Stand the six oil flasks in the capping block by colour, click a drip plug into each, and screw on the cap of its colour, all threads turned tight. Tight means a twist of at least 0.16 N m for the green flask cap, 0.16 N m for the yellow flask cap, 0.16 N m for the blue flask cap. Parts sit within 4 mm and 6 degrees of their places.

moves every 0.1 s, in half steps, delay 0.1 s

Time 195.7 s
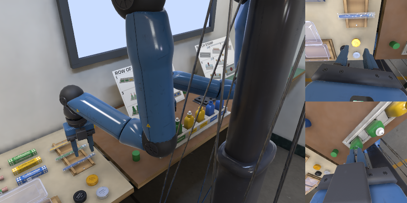C530 R508647455499600500599501513011e587600449 L433644412500600500588500547045e502600374

R500510500500500500508
hold
hold
hold
hold
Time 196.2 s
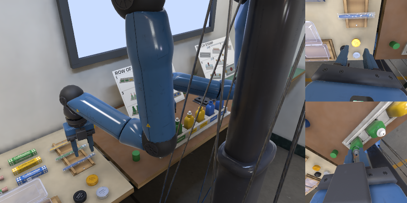C530 R508649455500600500599500513019e588600449 L433644412500600500588500547045e502600374

R500496500
R500480500
R503462507
R518454544500492500500
R536456585500486500500
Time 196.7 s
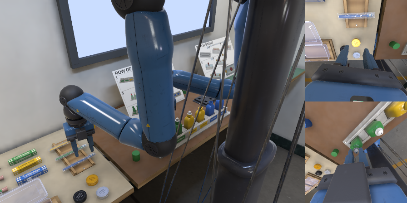C530 R508645455499600500599501513019e587600449 L433644412500600500588500547045e502600374

R550474607501486498500
R557496615501488498500
R562512614501490498500
R563520609501490498500
R564526608503490499500
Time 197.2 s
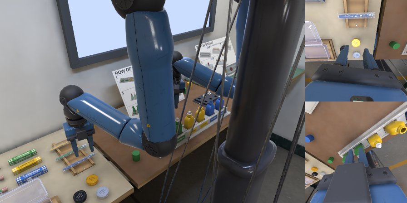C530 R522640483500600499597501525019e587599441 L433644412500600500588500547045e502600374

R567530607503492499500
R569532608504492498500
R569532608504492498500
R567532607501492498500
R567534607501494498500
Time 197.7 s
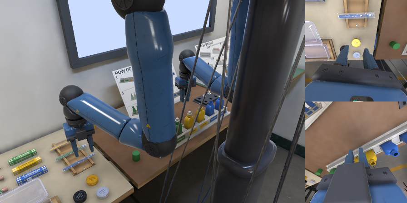C530 R541648515499600500594501534019e575601446 L433644412500600500588500547045e502600374

R569534608503494499500
R570534607501492498500
R568534605501492498500
R568534605501494498500
R568534605503494499500
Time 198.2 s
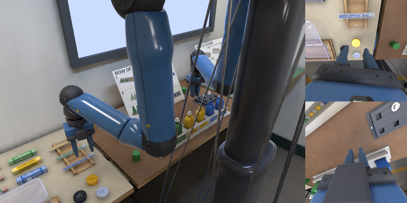C530 R558657541499600499592501539019e571600463 L433644412500600500588500547045e502600374

R568532605503492499500
R564530598501492498500
R556528587501494498500
R539520563
R524510539503498499500
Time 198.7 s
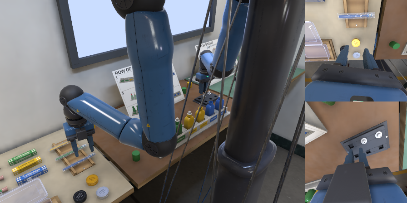C530 R575666568499600499589501545019e574592490 L433644412500600500588500547045e502600374

R512504518
hold
hold
hold
hold
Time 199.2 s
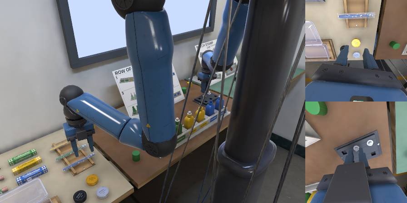C530 R579667573499600500589501546019e575589496 L433644412500600500588500547045e502600374

hold
hold
R500506500
R500514500
R500522500498500499500
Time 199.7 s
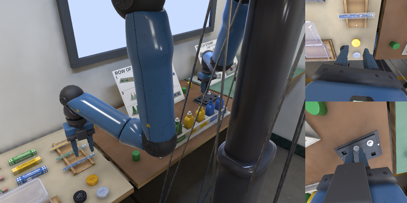C530 R579668573499600500589500546019e575589496 L433644412500600500588500547045e502600374

R501526498
R501522498
R500514500
hold
hold
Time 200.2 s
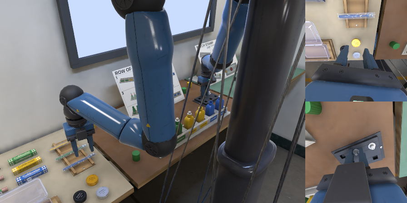C530 R579674573500600499589500546019e575587499 L433644412500600500588500547045e502600374

R500500500501500498481
hold
hold
hold
hold
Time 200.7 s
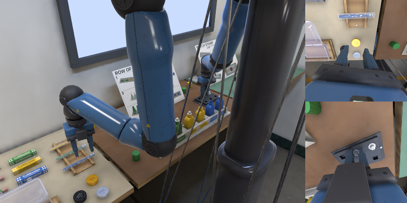C530 R579674573501600500589500546019e575587499 L433645412500600500588500547045e502600374

hold
hold
hold
R500484500
R498466496
R490444476500494500500
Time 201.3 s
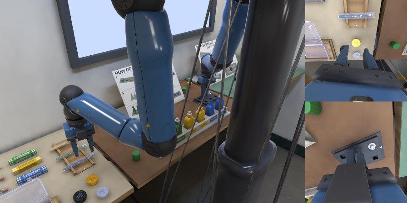C530 R579672573501600500589499546011e575588497 L433644412500600500588500547045e502600374

R480428455499490502500
R470424431499490502500
R461428412500488500500
R456434402498488499500
R454436400497490501500
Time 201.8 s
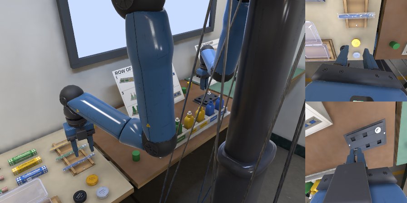C530 R572654559500600501585499553011e573596479 L433644412500600500588500547045e502600374

R462448418497492501500
R472462439497492501500
R485480465
hold
R498500499
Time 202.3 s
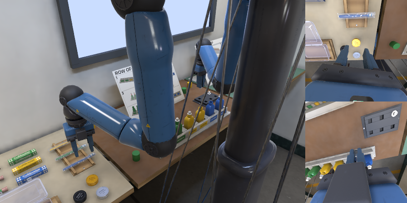C530 R564642540501600500581499559011e572600462 L433645412500600500588500547045e502600374

hold
hold
hold
B501498498
B502489487
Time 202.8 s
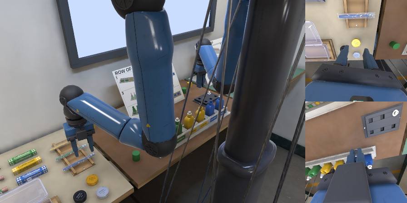C530 R564642540500600500581500559011e572600462 L433645412500600500588500547045e502600374

R502502501 B504476471
B506463456
B508454445
B508447438
B508445435
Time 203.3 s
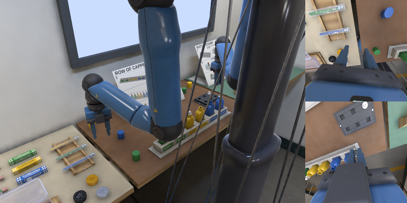C530 R596642549501600500589500546011e589600470 L447645442500600500594500533045e509600391

B508449438
B507456446
B505466459
B503479473
B501492489
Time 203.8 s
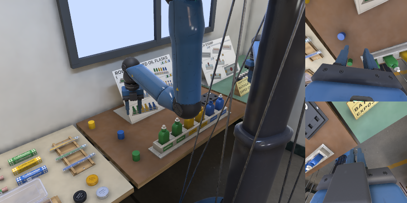C530 R643642554500600499596501528011e621600478 L476644479499600500599501514045e526600418

hold
hold
hold
hold
hold
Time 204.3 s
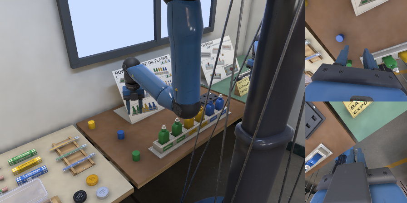C530 R643642553501600500596499527011e624600478 L475645480500600500599500513045e527600420

hold
hold
hold
R493496495
R477496484
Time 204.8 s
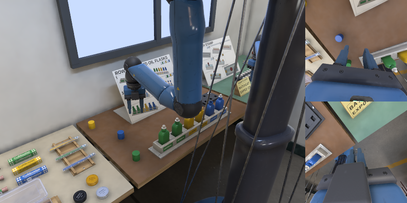C530 R643642554500600500596500527011e624600478 L476645480500600500599500513045e527600420

R457494468500502500500
R430490447502504501500
R410488430502506501500
R400486423500506500500
R400486423499504502500
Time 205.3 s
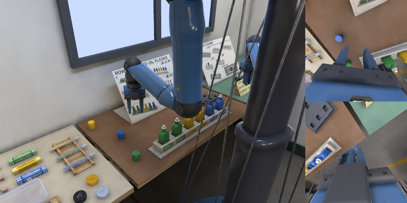C530 R626640541501600501597499523011e621601465 L476644480500600500599500513045e527600420

R400488423501504503500
R399490425501506503500
R398492430499506502500
R397494431499506502500
R394500432498506503500
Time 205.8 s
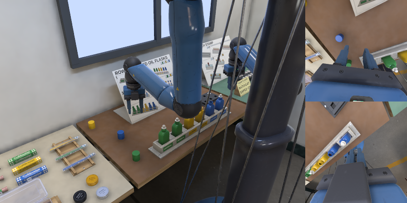C530 R598636520501600501598498519011e628599449 L476644480500600500599500513045e527600420

R390504434498504503500
R390508438499504502500
R388512440499506502500
R395518444498506503500
R409518452498504503500
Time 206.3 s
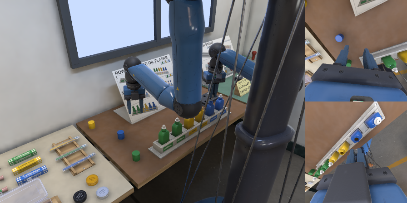C530 R566639501501600501599499513011e632600460 L476644480500600500599500513045e527600420

R433514466497504501500
R459510479
R480504491
hold
hold
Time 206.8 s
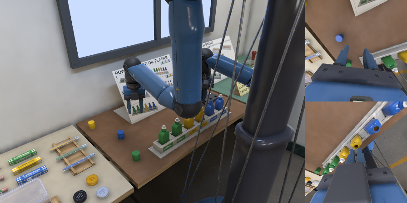C530 R556641496501600500599499512011e627601464 L476645480500600500599500513045e527600420

hold
hold
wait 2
R500508500
R501516503502500501500
R502522504
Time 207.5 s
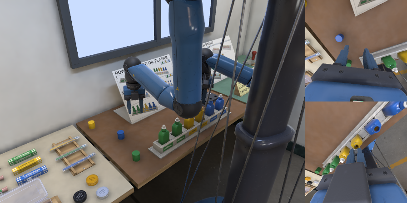C530 R556642496501600500599500512011e627601464 L476645480500600500599500513045e527600420

R502524501
R502522501
R500520500
R500522500
R500524500
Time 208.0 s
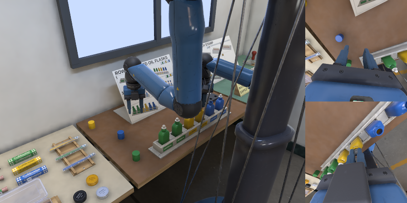C530 R556648496500600500599500512011e628601463 L476644480500600500599500513045e527600420

R501526498
R501530498
R500530500
hold
hold
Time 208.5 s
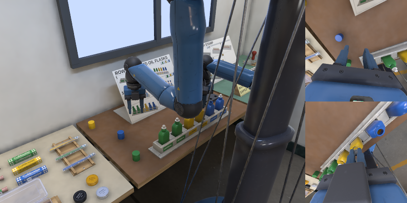C530 R556649497500600501599500512011e628600463 L477644480500600500599500513045e527600420

hold
R501514498
R501500498
R500492500
R500486500
hold
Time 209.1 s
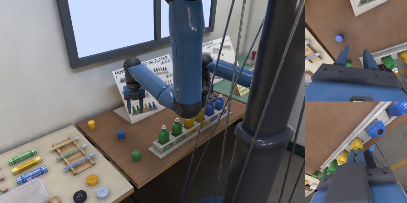C530 R556649497500600500599500512011e628601463 L476645480500600500599500513045e527601420

R499494497
hold
hold
hold
R500506500
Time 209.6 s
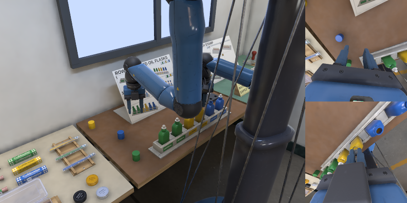C530 R556647496500600501599500512011e628601463 L476644480500600500599500513045e527600420

R500512500500500500510
R500510500500500500508
hold
hold
hold
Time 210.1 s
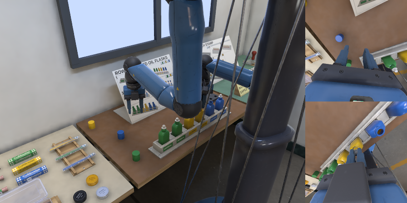C530 R556649496500600501599500512015e628601463 L476644480500600500599500513045e527600420

hold
R500496500
R501480498
R503466507
R513464545501498503500
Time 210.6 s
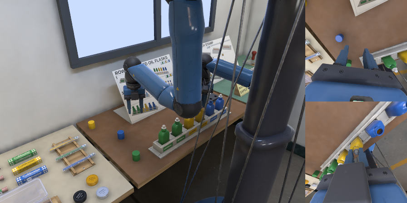C530 R556646497500600501599500512019e628601464 L476644480500600500599500513045e527600420

R520470587499496504500
R530492608499496502500
R537516615500494500500
R541530616501494498500
R542534612503494499500
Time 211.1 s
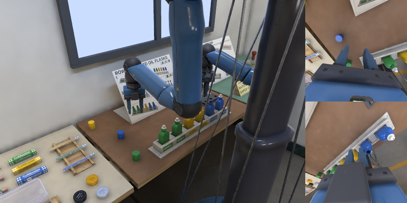C530 R564644522498600499599502516019e620601468 L476644480500600500599500513045e527600420

R544538608503494499500
R544540608502494497500
R546540609502492497500
R544542608501492498500
R544544608501494498500
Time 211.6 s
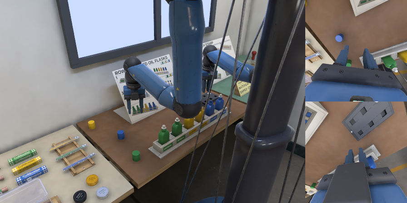C530 R575653549499600500598501521019e614600479 L476644480500600500599500513045e527600420

R544542608503494499500
R543540600503494499500
R537534587501496498500
R526524564501496498500
R516514540
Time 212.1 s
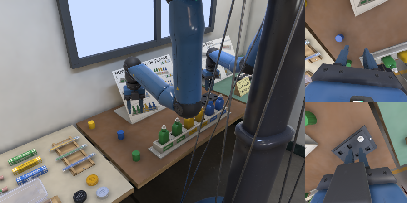C530 R586665576499600499596501526019e610593501 L476644480500600500599500513045e527600420

R507506517
hold
R500500500
hold
hold
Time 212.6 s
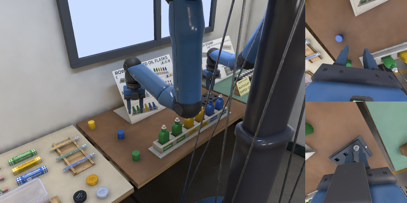C530 R588667582500600500596500527019e610591506 L476644480500600500599500513045e527600420

hold
hold
R500506500
R501514498
R501524498
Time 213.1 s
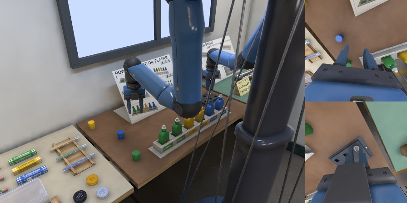C530 R588668582500600500596500528019e610591507 L476644480500600500599500513045e527600420

R500530500
R500524500
R500514500
hold
R500500500
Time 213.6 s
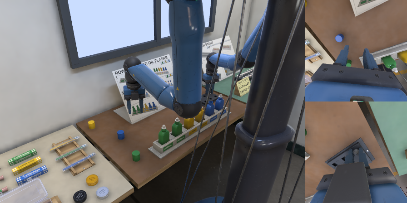C530 R588674582500600500596500527019e609590509 L476645480500600500599500513045e527600420

R500500500500500500481
hold
hold
hold
hold
hold
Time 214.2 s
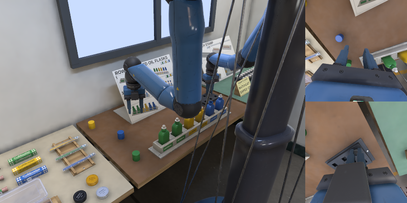C530 R588674582500600500596500527011e609590509 L476645480500600500599500513045e527600420

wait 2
R501484498
R499466494
R492444473
R485430444
R478432416
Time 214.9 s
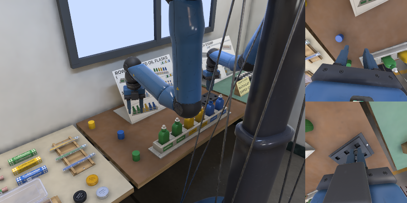C530 R587663576500600501596500527011e611594499 L476645480500600500599500513045e527600420

R473440399
R471448390
R471454387
R471458387
R474460387
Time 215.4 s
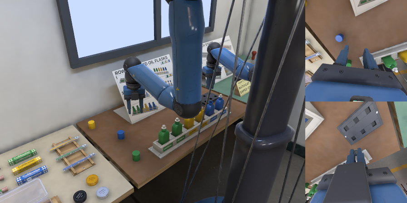C530 R579648546500600501596500527011e616600476 L476645480500600500599500513045e527600420

R476466384
R477472382
R481482387
R484492399
R490498427
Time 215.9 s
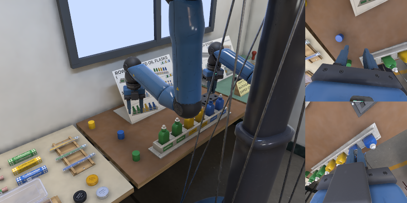C530 R574641518500600501596500527011e625601462 L476644480500600500599500513045e527600420

R492502455
R496504478
hold
R500500500
hold
